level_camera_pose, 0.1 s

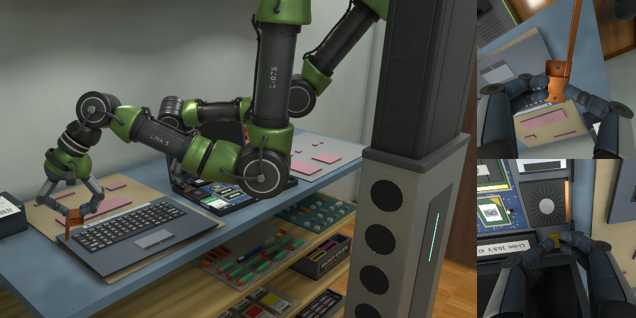R -151 559 1253, -11 99 0, -73 -8 -68, 6, tips 0 -11 143, 12 12 146, -12 12 146. L -339 457 845, 0 100 0, -96 0 -30, 19, tips 0 18 128, 12 -18 131, -12 -18 131. Base. Camera 1441, 1 36 93, 100 -2 0
R462640563489599500427492432006t500500500i500500500m500500500 L415614461500600500404500470019t500500500i500500500m500500500 B500500500

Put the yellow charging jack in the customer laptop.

R462640563498600500427499432000t500513494i500488495m500488495 L415614461500600500404500470004t500493497i500505497m500505498
